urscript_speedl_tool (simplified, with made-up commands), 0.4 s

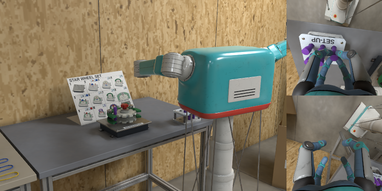R 630 492 1895, 1 100 0, -96 1 -27, 56, tips 0 -35 123, 34 0 123, 0 35 123, -34 0 123. L 250 524 1780, 0 100 -1, -1 -1 -100, 14, tips 0 14 122, 14 0 122, 0 -14 123, -14 0 122. Base. Camera 1494, 0 25 97, 100 0 0

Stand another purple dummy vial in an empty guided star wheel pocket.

right: speedl(in_tool([0.000, 0.000, 0.000, 0.00, 0.00, 0.00]), a=5)
right: rq_move(143)
right: set_thumb([0.000, 0.000, 0.000])
right: set_index([0.000, 0.000, 0.000])
right: set_middle([0.000, 0.000, 0.000])
right: set_ring([0.000, 0.000, 0.000])
left: speedl(in_tool([-0.012, 0.002, -0.185, 0.00, 0.00, -0.04]), a=5)
left: rq_move(255)
left: set_thumb([0.000, 0.000, 0.000])
left: set_index([0.000, 0.000, 0.000])
left: set_middle([0.000, 0.000, 0.000])
left: set_ring([0.000, 0.000, 0.000])
set_base([0.000, 0.000, 0.000])
